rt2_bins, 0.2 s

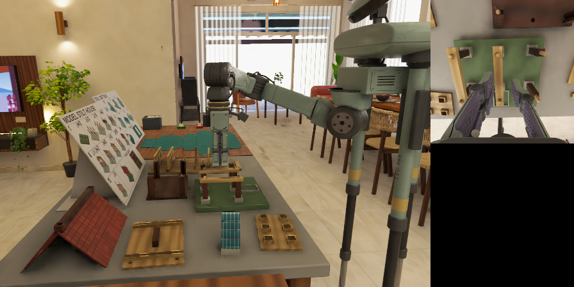R 668 109 116, 0 0 -100, -3 -100 0, 30. Base. Camera 742 996 384, -7 -97 -24, -100 7 -2

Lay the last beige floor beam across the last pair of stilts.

0 122 111 134 128 128 103 191 128 128 128
